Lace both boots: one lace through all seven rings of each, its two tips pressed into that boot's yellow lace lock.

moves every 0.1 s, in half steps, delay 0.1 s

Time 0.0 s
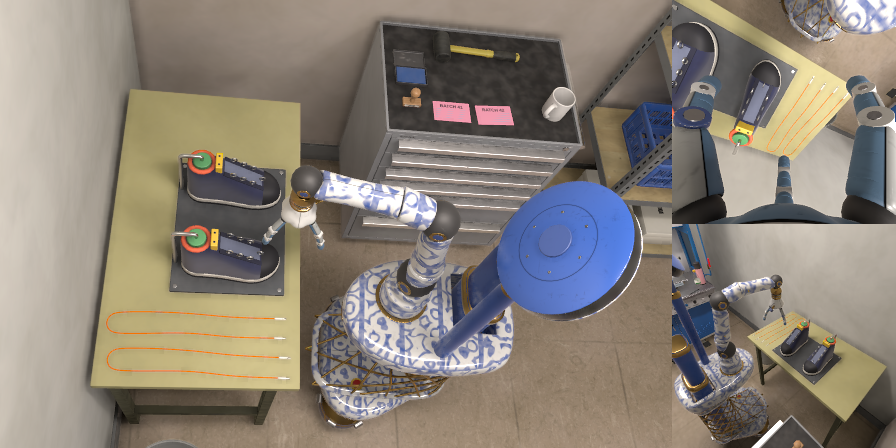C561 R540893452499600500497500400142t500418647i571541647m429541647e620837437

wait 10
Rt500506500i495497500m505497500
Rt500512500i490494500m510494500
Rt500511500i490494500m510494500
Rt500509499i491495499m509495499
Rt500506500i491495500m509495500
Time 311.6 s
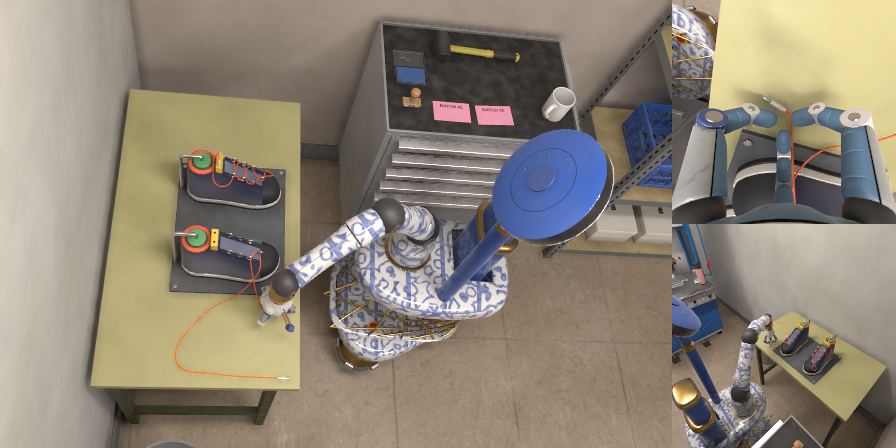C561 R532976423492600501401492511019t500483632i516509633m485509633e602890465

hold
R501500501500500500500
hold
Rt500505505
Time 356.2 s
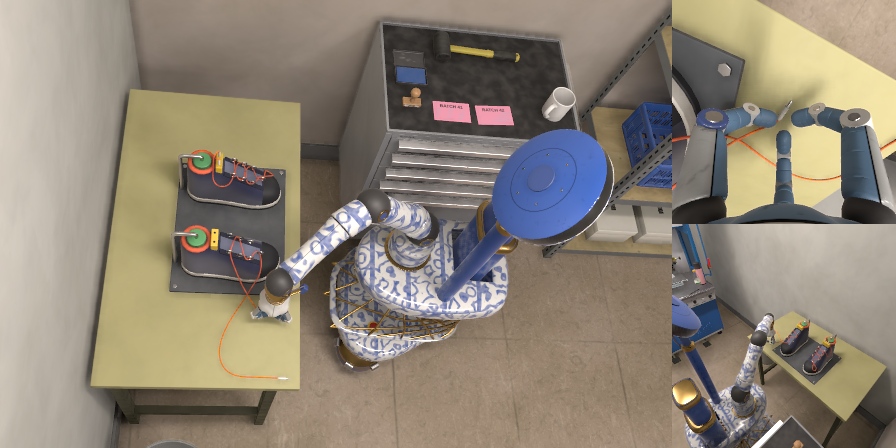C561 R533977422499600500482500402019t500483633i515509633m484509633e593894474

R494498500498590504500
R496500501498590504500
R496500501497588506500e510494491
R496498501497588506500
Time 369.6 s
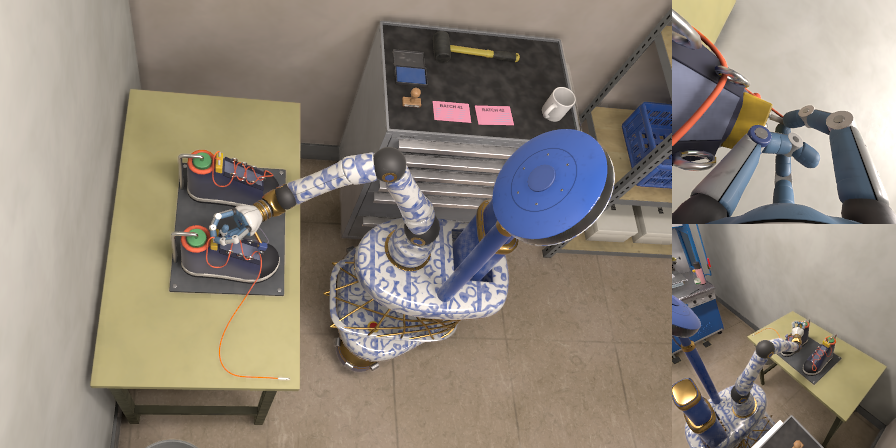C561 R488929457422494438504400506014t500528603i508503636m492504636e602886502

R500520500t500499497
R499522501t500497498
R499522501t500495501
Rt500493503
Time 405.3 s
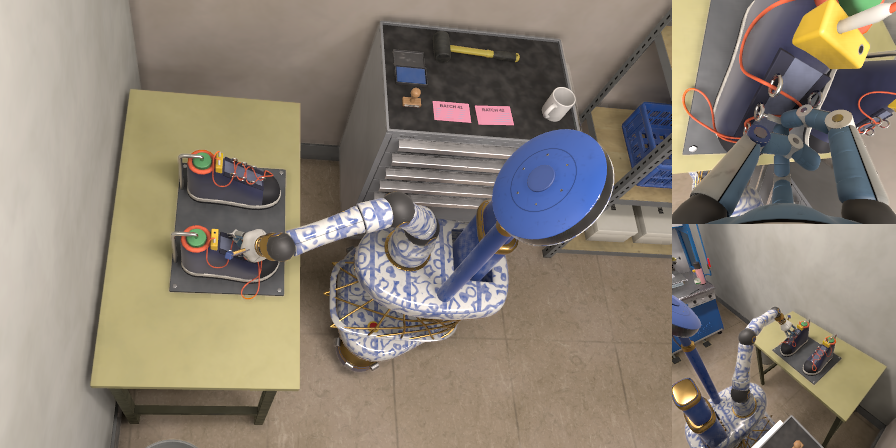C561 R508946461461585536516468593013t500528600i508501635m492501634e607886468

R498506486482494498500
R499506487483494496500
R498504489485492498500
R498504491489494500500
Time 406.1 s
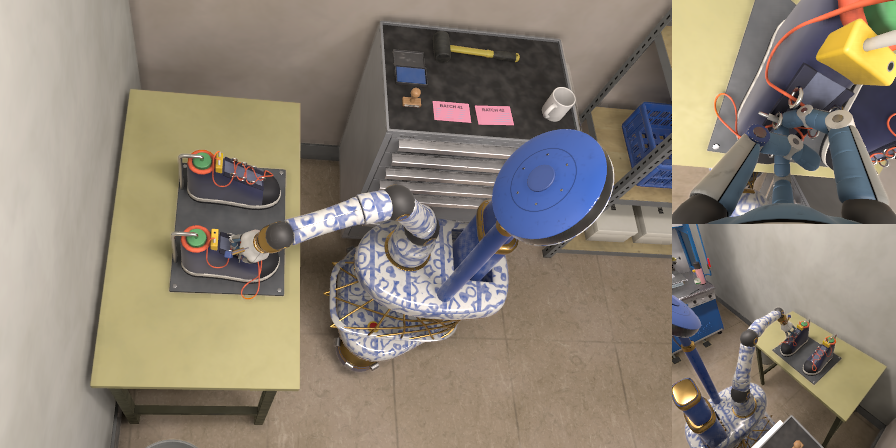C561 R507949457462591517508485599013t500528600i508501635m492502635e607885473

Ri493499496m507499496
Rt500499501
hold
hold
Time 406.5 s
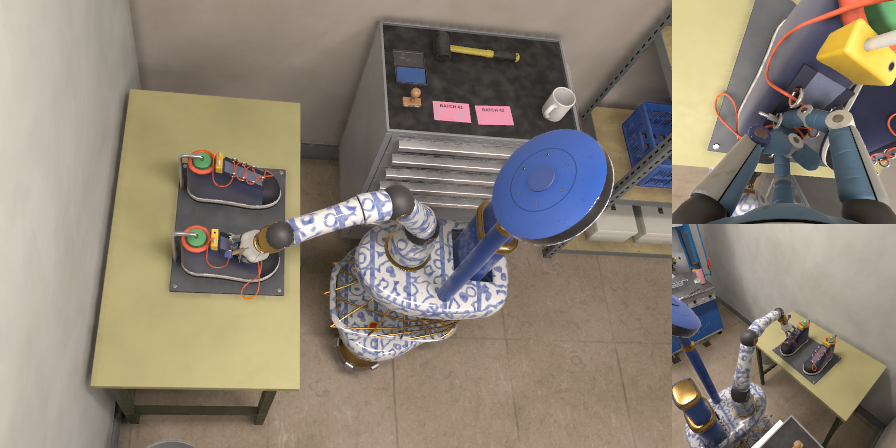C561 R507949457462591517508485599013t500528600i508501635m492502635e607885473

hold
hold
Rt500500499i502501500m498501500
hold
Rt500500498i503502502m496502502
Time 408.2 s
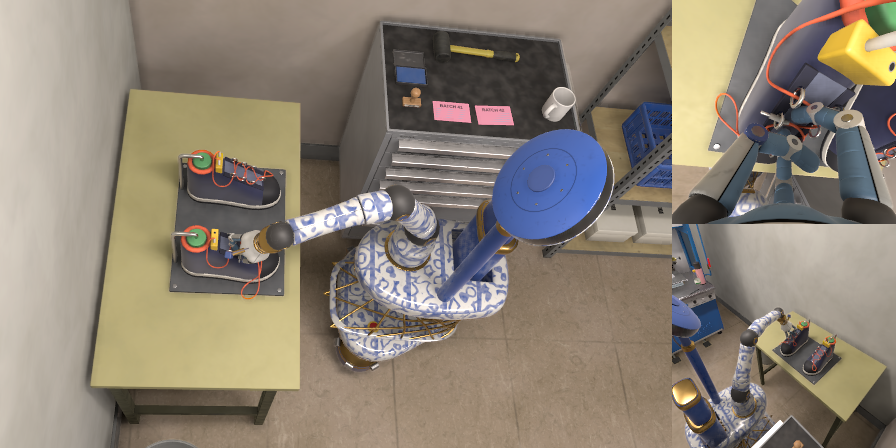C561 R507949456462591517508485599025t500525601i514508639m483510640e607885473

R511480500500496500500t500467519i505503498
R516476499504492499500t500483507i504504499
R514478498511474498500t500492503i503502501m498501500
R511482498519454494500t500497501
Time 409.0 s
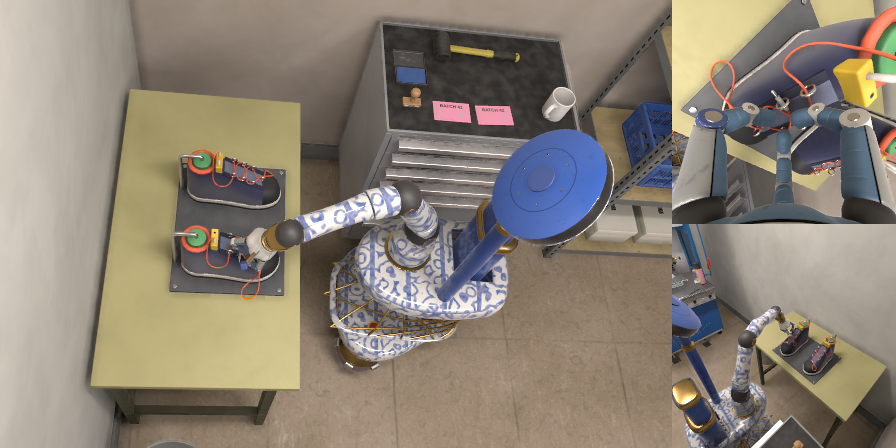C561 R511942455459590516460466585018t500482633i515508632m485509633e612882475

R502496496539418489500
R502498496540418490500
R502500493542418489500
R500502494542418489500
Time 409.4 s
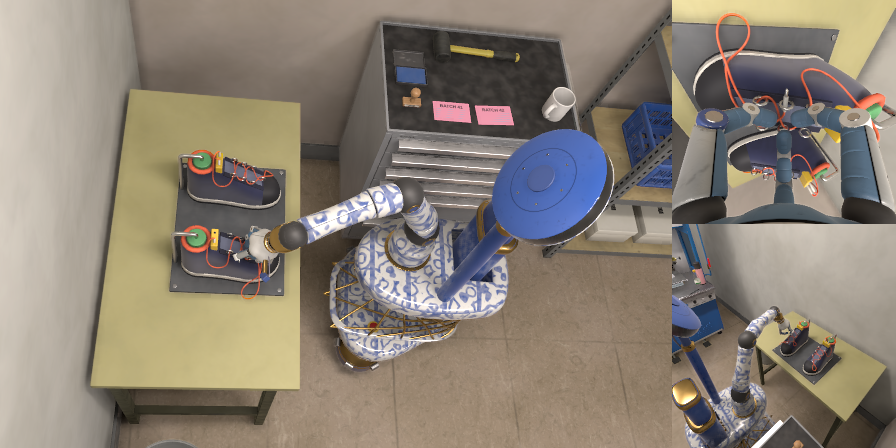C561 R511942454455588517418452533018t500482633i515508632m485509633e613881477

R499504496542418489500
R500504494544420489500
R500504494544420489500
R500504494544420489500
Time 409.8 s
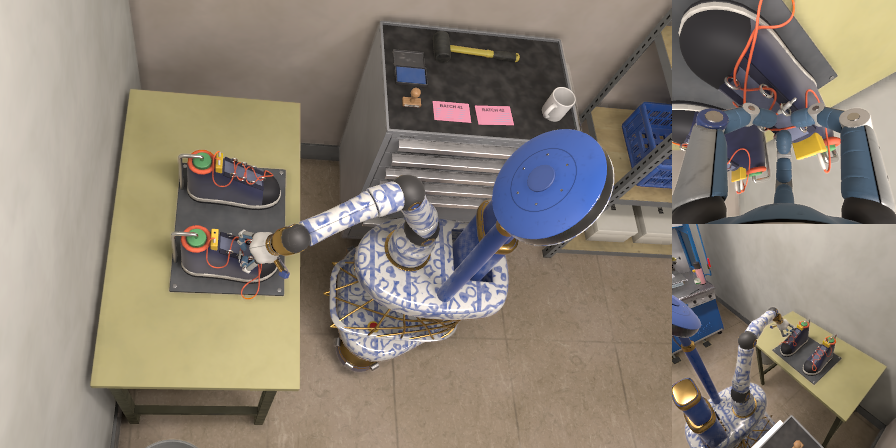C561 R511942453452586517416460464018t500482633i515508632m485509633e613881479

R499504496544420489500
R500504494547422489500
R500502494546426491500
R500502494541432492500
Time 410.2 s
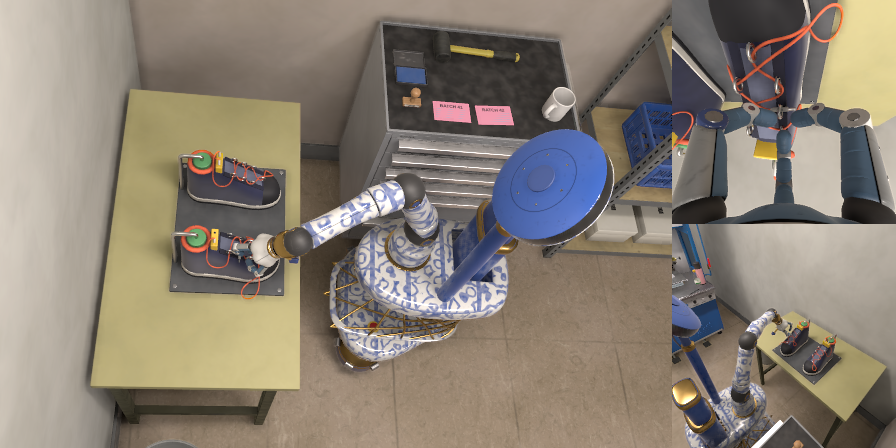C561 R511943452449584517452488413018t500482633i515508632m485509633e613880480

R500502497531448493500
R499502499520466495500
R499500499511484498500
hold
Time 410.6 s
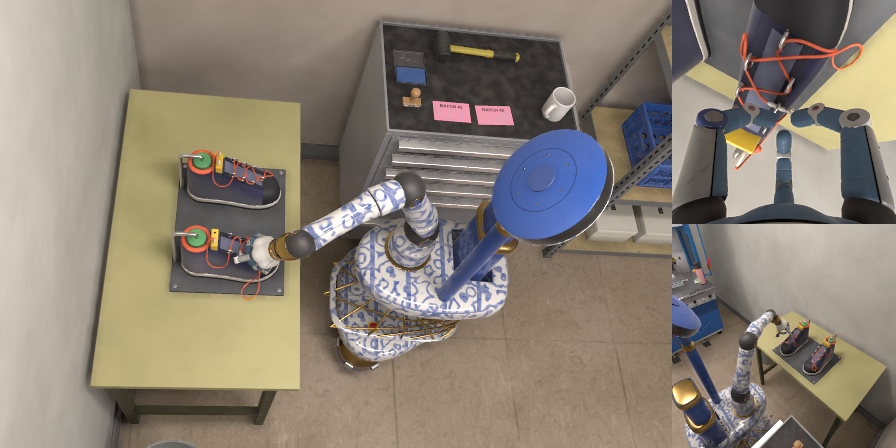C561 R511944451447583516490513401018t500482633i515508632m485509633e614880481

R500500500500500500500
hold
Rt500505504
Rt500511504
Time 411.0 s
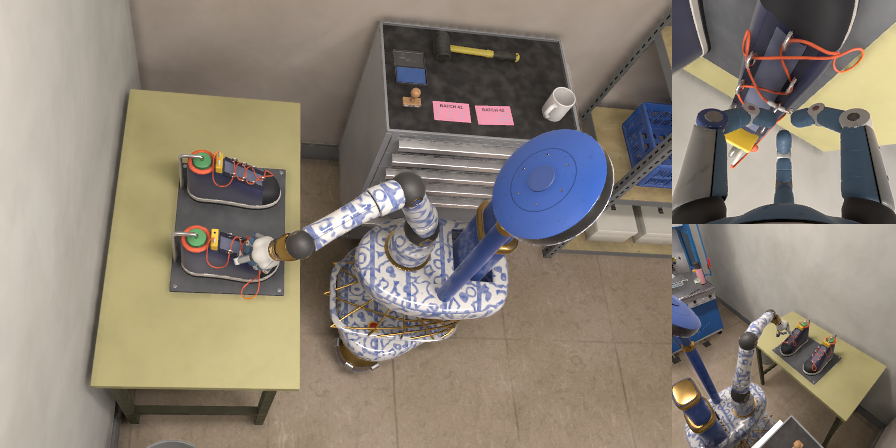C561 R511944451447583517492515401018t500483633i515508632m485509633e613880481

Rt500517496
Rt500522487
Rt500521485
Rt500519483
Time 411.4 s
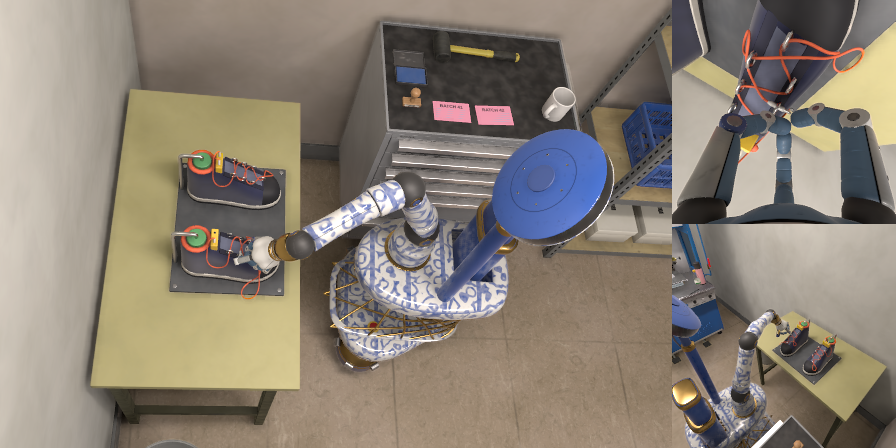C561 R511944451447583517492515401009t500504628i515508632m485509633e613880481

Rt500517482
Rt500515481
Rt500510487
hold
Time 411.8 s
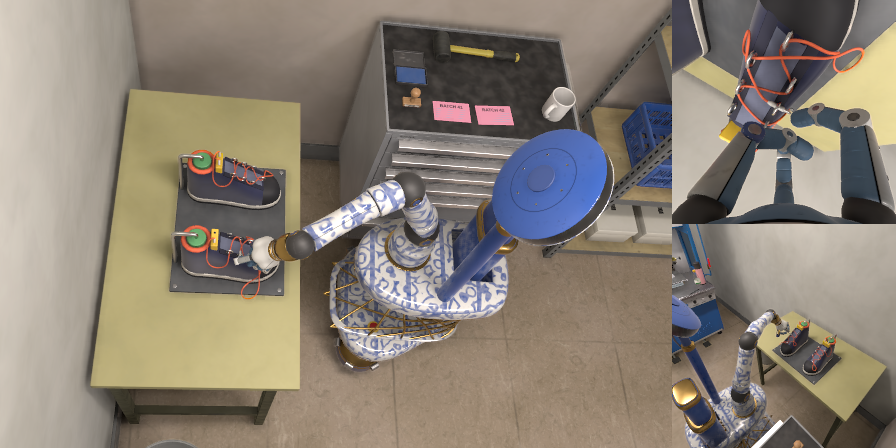C561 R511944451447583517492515401023t500525606i515508632m485509633e613880481

hold
R498502504
R495508507
R491514511500498500500t500500501
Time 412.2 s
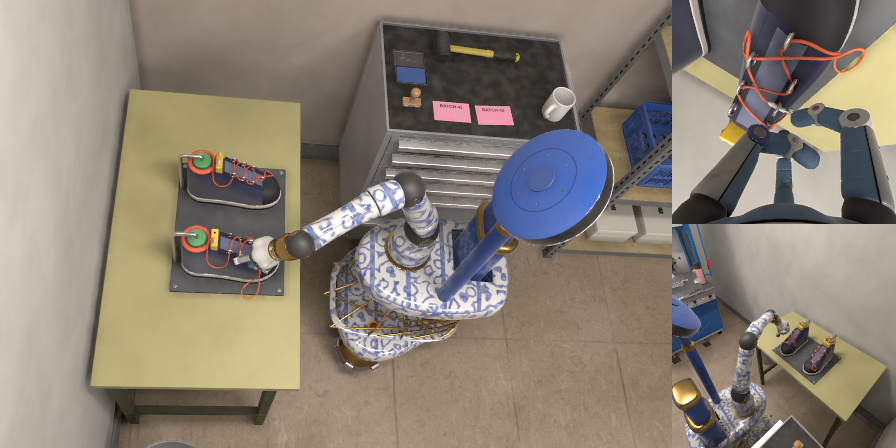C561 R510944452447583517492515401025t500528602i515508632m485509633e613880481

R488520511
R488520508
R490518504
R493512501t500500498
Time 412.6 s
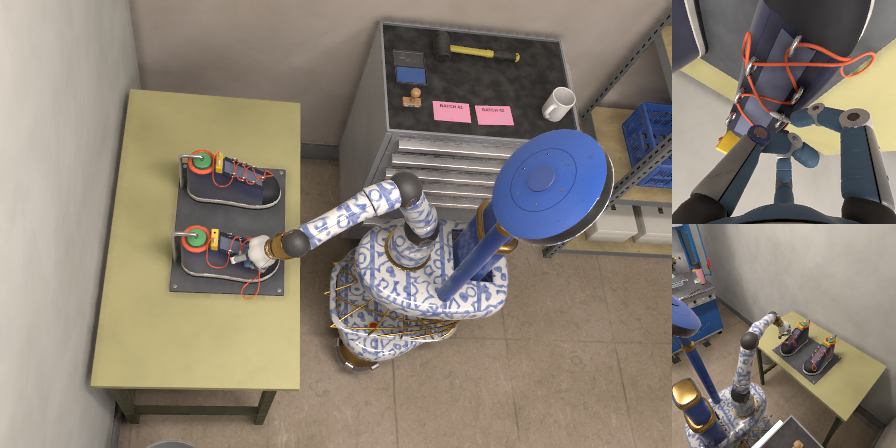C561 R508948454447583516493515401025t500528603i515508632m485509633e612881481

R496506498
R499502499500498500500t500500498
hold
hold
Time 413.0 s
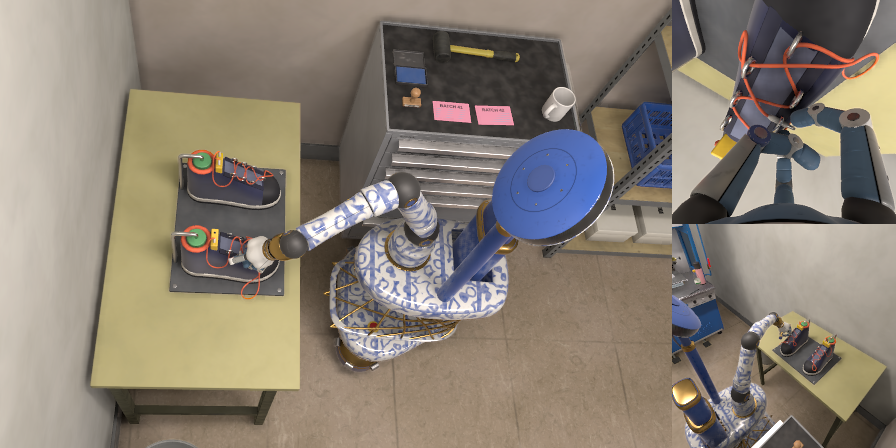C561 R507950454447583516494515401025t500528601i515508632m485509633e610881481

Rt500500501
Ri492496502m508496502
Rt500500502i491495500m509495500
Ri490495498m510494498
Ri489494495m511493495
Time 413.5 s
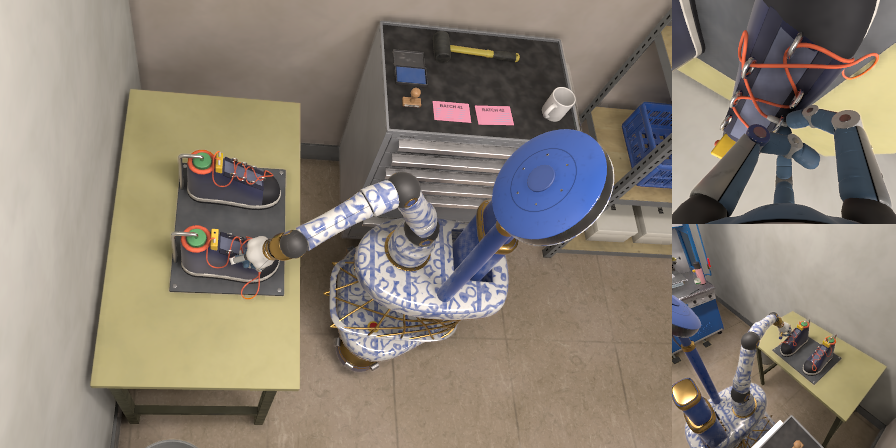C561 R507950453447583516494515401016t500528602i509505634m491505634e610881481

Rt500500498i489494494m511494493
Ri489495494m512495493
Ri489496493
Rm512497493
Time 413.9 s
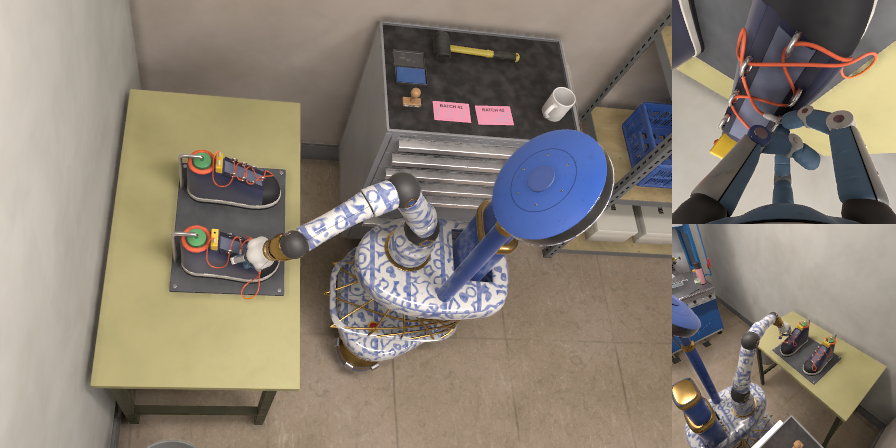C561 R507950453447583516494515401012t500528601i507502634m493501634e610881481

hold
Rt500500501
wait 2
R500500500
R500500494
R502496485
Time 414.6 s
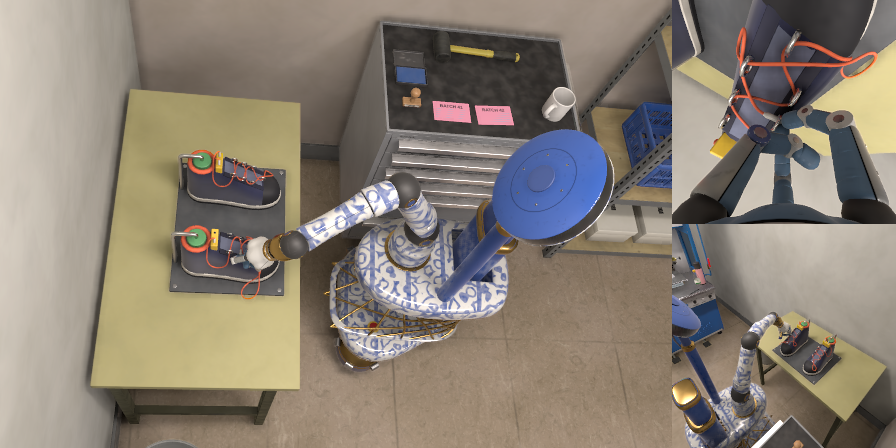C561 R507950453447583516494515401012t500528601i507501634m493501634e610881481

R506494471
R512492457504494496500
R518494446508484488500
R525502442514464477500
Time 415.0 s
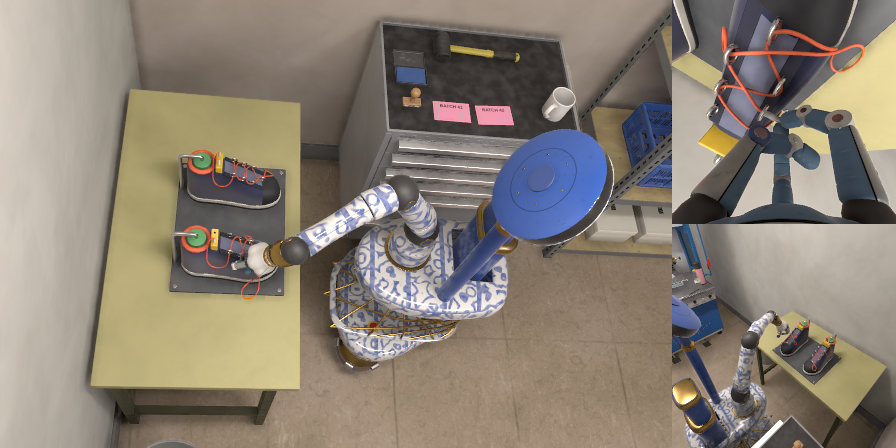C561 R508949447447583516496516401012t500528601i507500634m493500634e609882479

R532512441520446465500
R541518447520432457500
R547520454518422454500
R553520460512418454500
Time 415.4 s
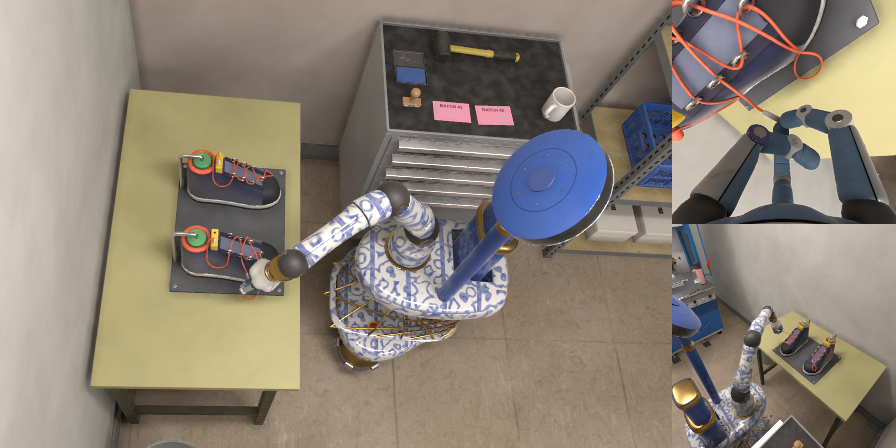C561 R516951434464593511537525411012t500528601i507500634m493500634e603886476

R558520463505416455500
R555518468500420459500
R551516472496426463500
R538512479494444473500
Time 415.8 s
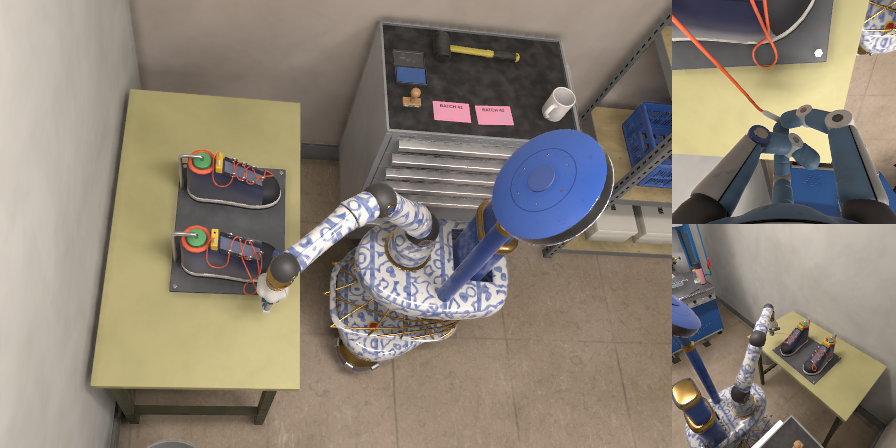C561 R529955425491600502587509452012t500528601i507500634m493500634e595891477

R523508487494464484500
R513504493496484493500
R504500499499496496500
hold
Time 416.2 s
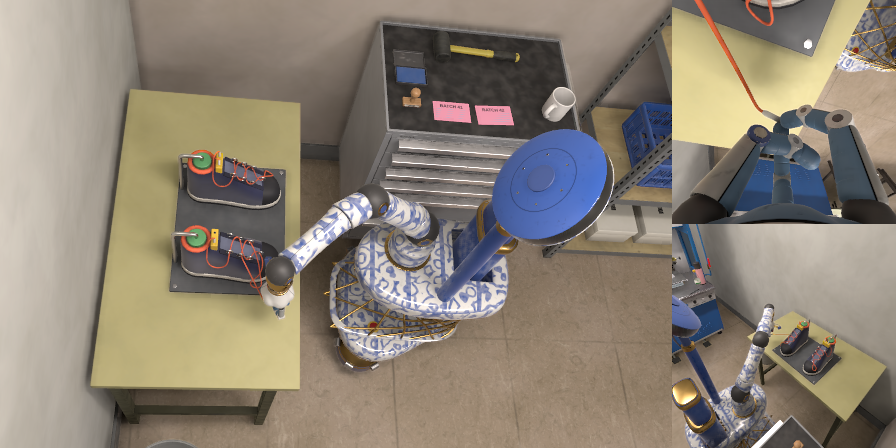C561 R535957421505600498598495481012t500528601i507500634m493500634e592894477

hold
hold
hold
hold
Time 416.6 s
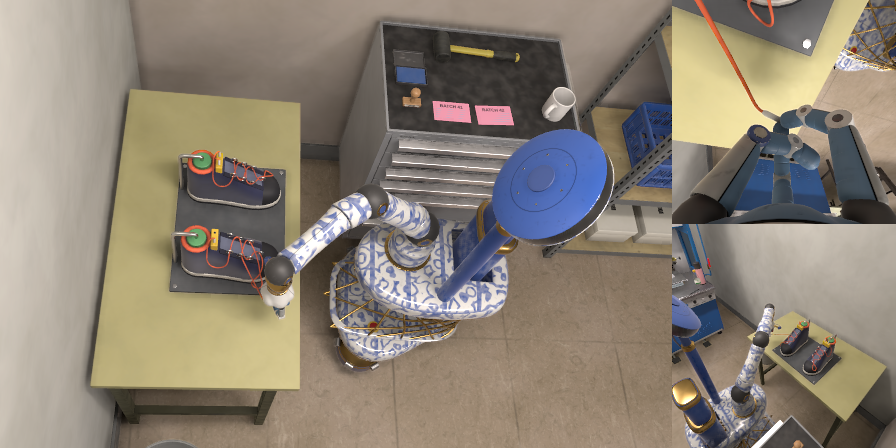C561 R535957422506600498598494481012t500528601i507500634m493500634e591894477

R506516495
R512534489
R521554484
R528572480
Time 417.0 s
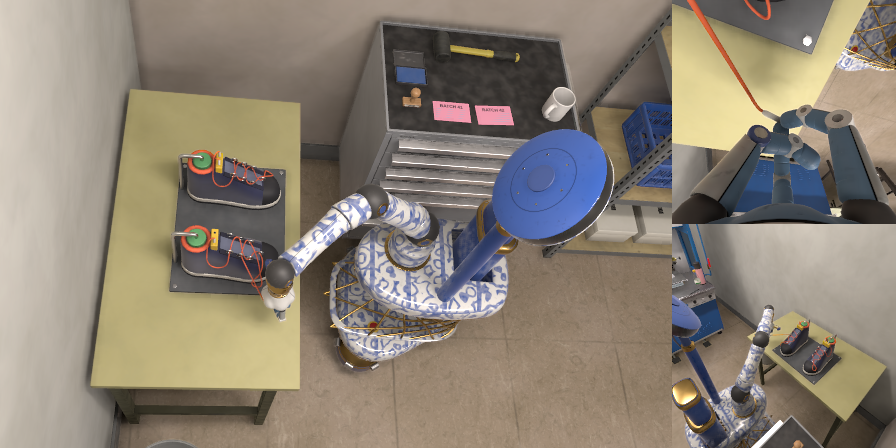C561 R536961420506600499598494481012t500528601i507500634m493500634e591894477

R523576484
R510568491
R488550505
R471534519
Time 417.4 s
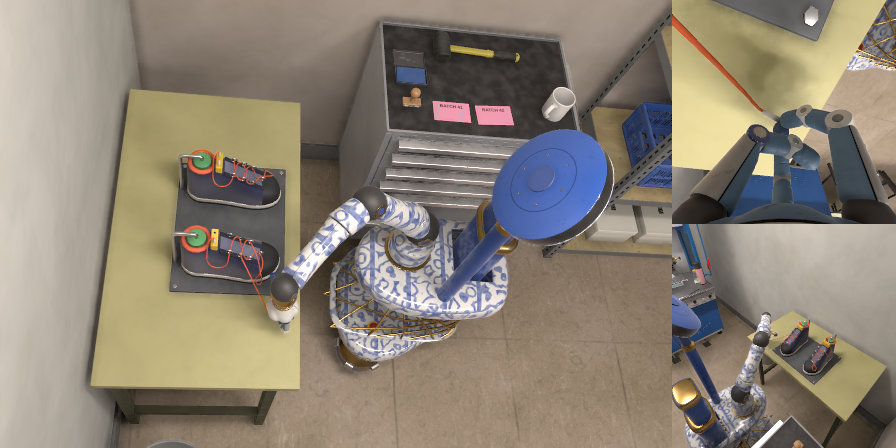C561 R541977417506600499598494480012t500528601i507500634m493500634e590896476

R465522524
R467516520
R478510512
R491506505
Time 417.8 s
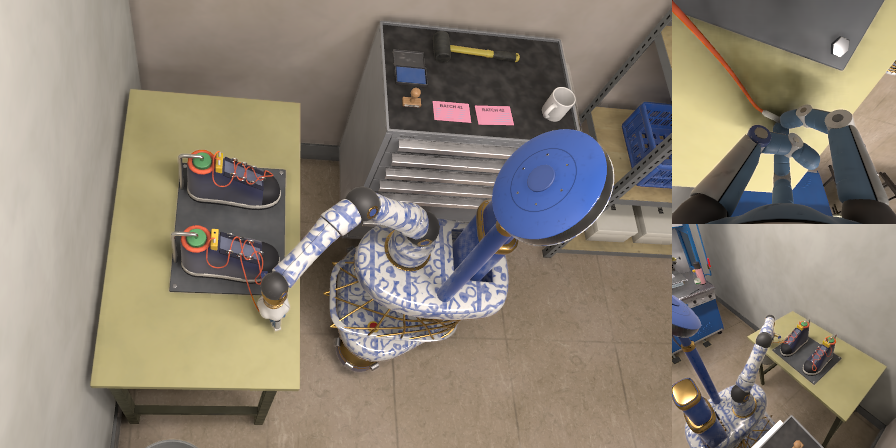C561 R534983421506600499598494481012t500528601i507500634m493500634e586900477

hold
hold
hold
Ri494499497m506499497
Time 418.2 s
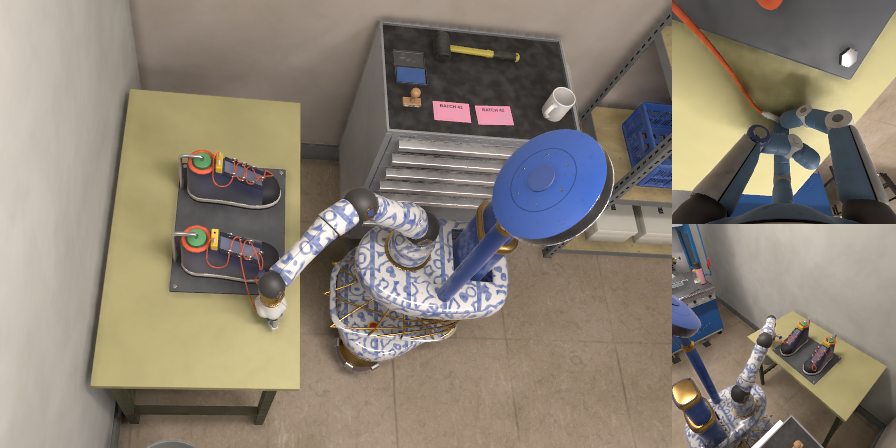C561 R533984422506600498598494480012t500528601i507500634m493500634e585900477

Ri499500500m501500500
Rt500499500i501501500m499501500
Rt500498501i502501500m498501500
R500494500t500497501i502501499m498502499
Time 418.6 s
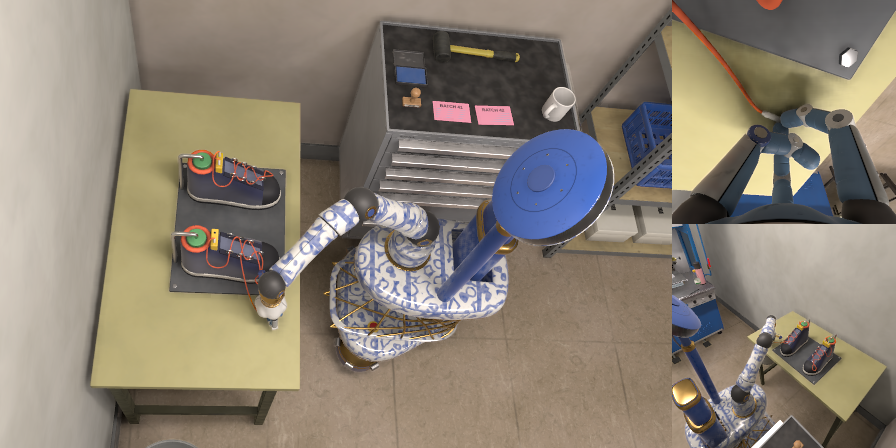C561 R533984422506600499598494480013t500528601i508500634m492500634e585900477

R500486500t500495504i502502500m498502500
R500476500501508501500t500482517i505505499m495505499
R499472501501518501500t500468524i509508499m491508499
R499476501501538501500t500471521i506507499m494506499
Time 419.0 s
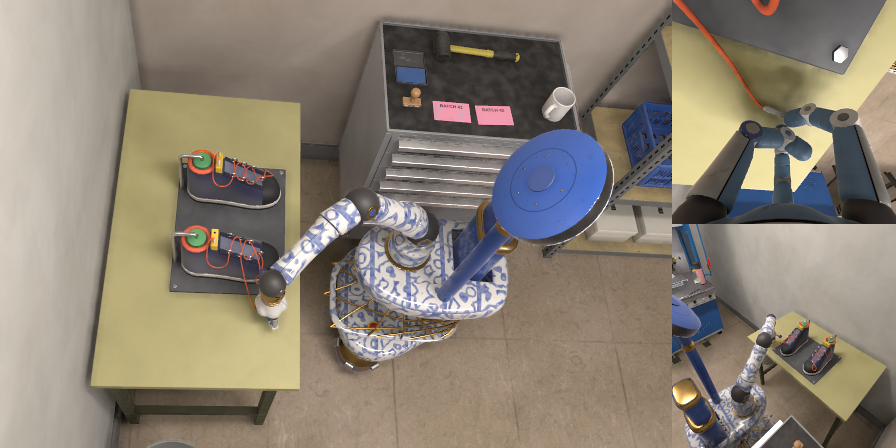C561 R533980422505600499597495476010t500516612i512504633m489503633e586899477

R497484500504560502500t500476514i502504500
R496492501504576502500t500485507
R496496501504586502500t500491504i499500500m500501500
R496498501504588504500t500495502
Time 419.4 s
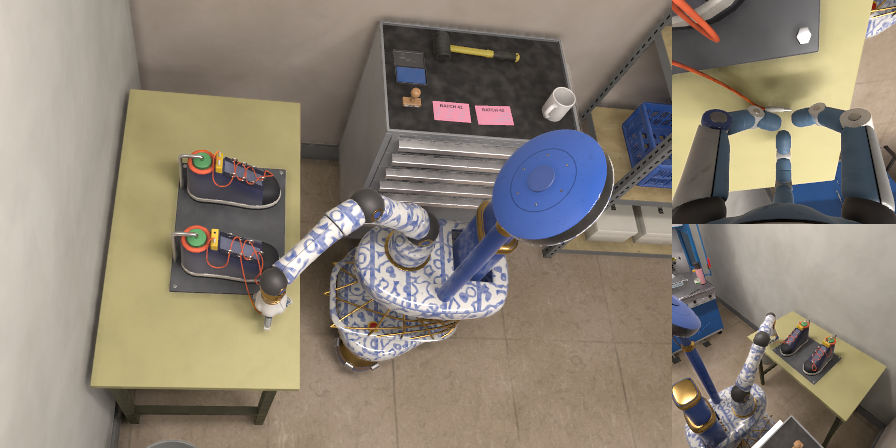C561 R532977422503600499575497434017t500486631i516509633m484508633e589897475

R494500500504590504500
R496498501503590503500
R496498501501590504500
R496500501501590504500
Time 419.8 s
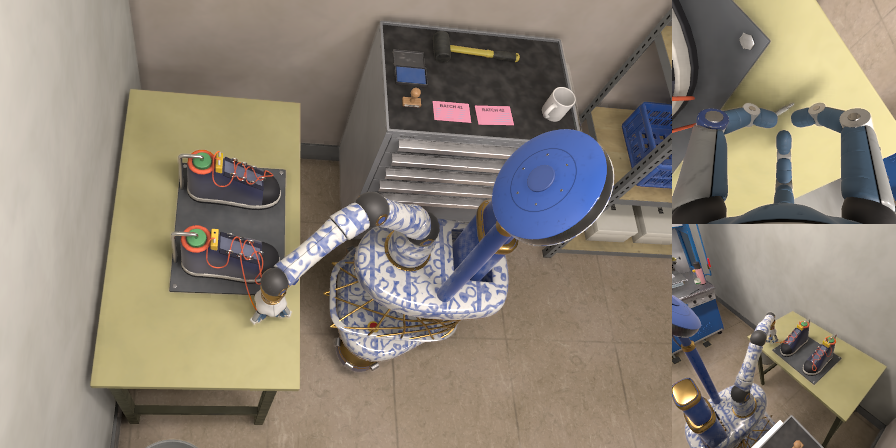C561 R530977422500600500516500401019t500483632i515509633m484509633e592895472

R494500503500590503500
R493498501498588504500
R494498500500590506500
R496498501498590504500
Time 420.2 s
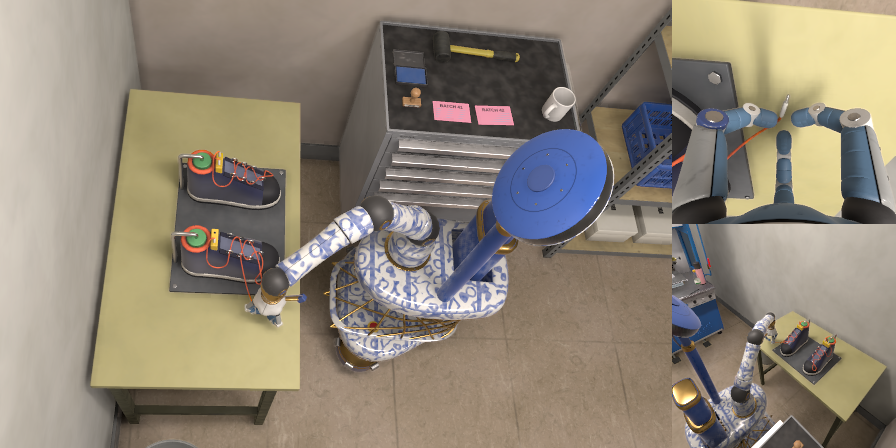C561 R529976422497600500450499413019t500483632i515509633m484509633e595894468

R496498501497590506500
R496498501497590506500
R496500498497588506500
R496500501496584504500
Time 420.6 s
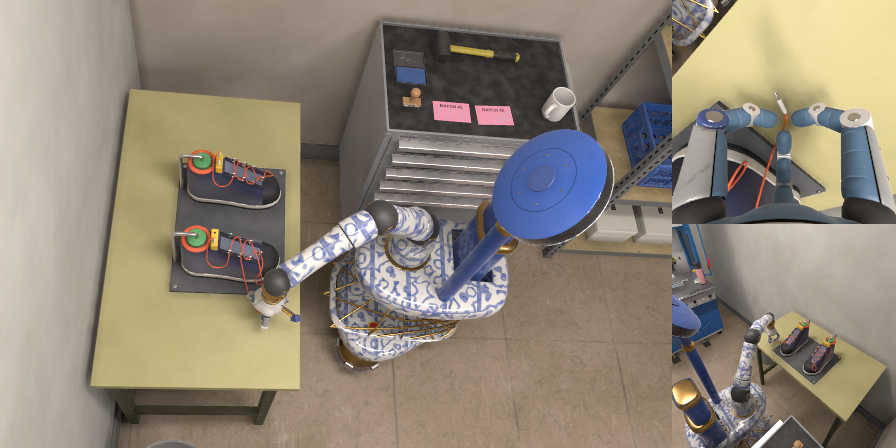C561 R528976422494600501407495464019t500483632i515509633m484509633e598893465

R496498501496576504500
R496498501496558504500
R497498500497538503500
R500498500499518501500
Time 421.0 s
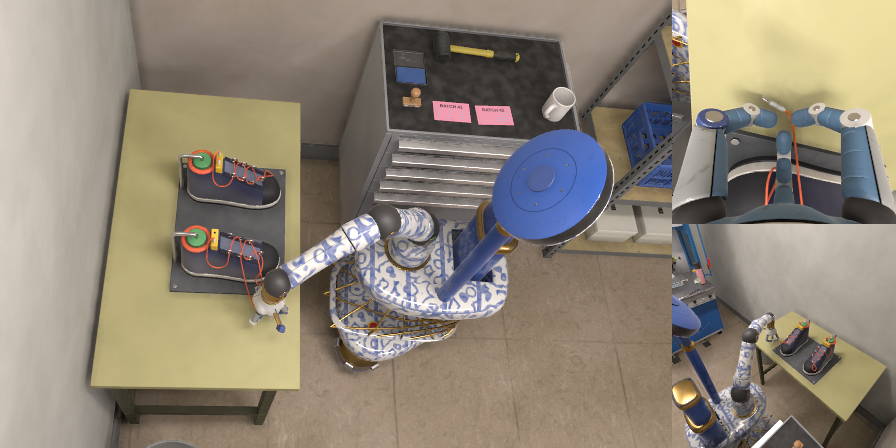C561 R527976423492600501401492515019t500483632i515509633m484509633e599893462

hold
hold
hold
Rt500508508
Rt500514502
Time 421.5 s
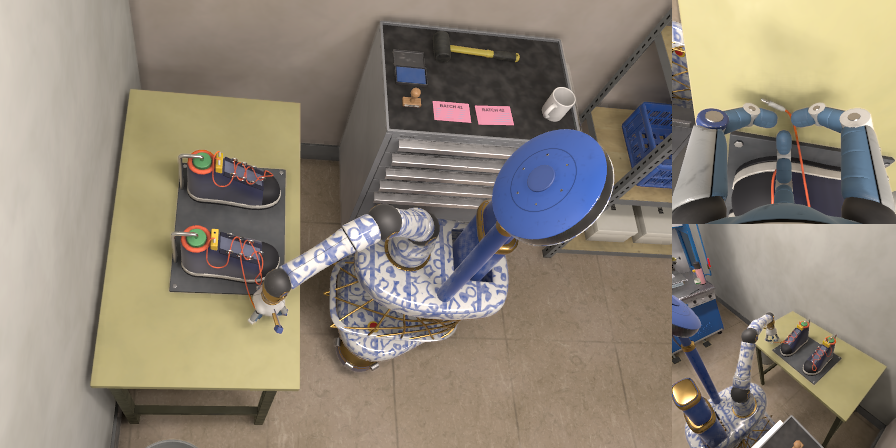C561 R527976423492600501402491519019t500483632i515509633m484509633e600893462

Rt500520491
Rt500522486
Rt500521484
Rt500518483
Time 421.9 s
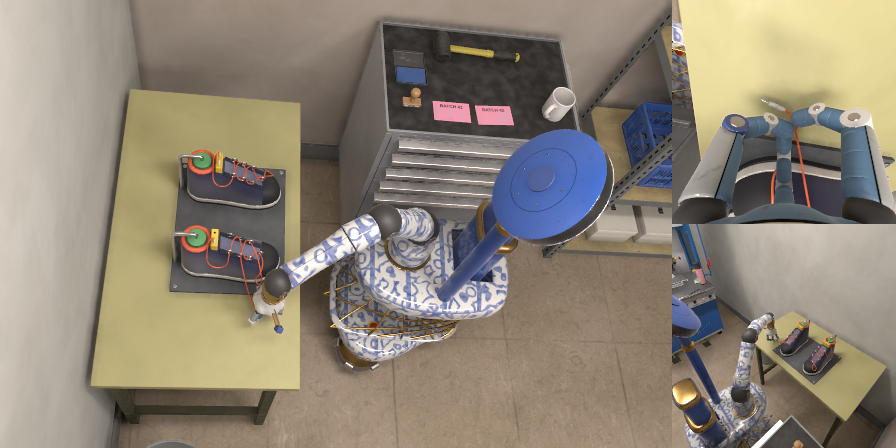C561 R527976423492600501402491519012t500507626i515509633m484509633e600893462

Rt500517481
Rt500512484
Rt500507490
Rt500503495
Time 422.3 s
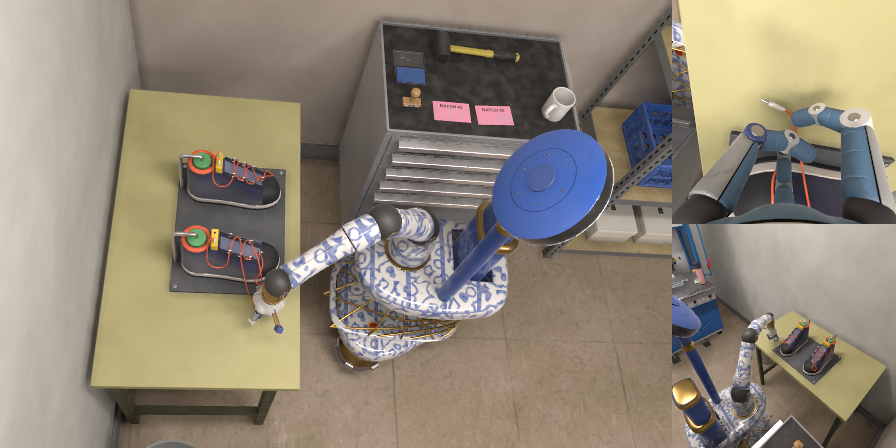C561 R527976423492600501402491519025t500527605i515509633m484509633e600893462

hold
hold
R501506501
R504512502501502501500
R506520500
